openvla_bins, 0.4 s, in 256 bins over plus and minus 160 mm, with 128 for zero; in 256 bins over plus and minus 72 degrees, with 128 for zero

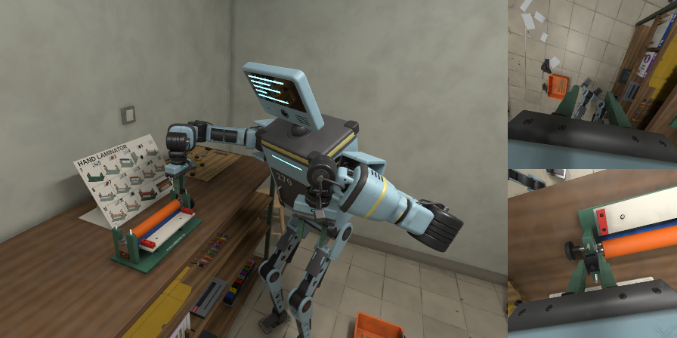R -305 83 1185, -6 91 41, -38 36 -85, 23. L 159 197 805, -6 91 41, -93 -20 32, 48. Base. Camera 719, 5 -91 -41

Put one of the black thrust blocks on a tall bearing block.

128 130 129 128 128 128 1 128 128 128 128 128 128 112 128 128 128
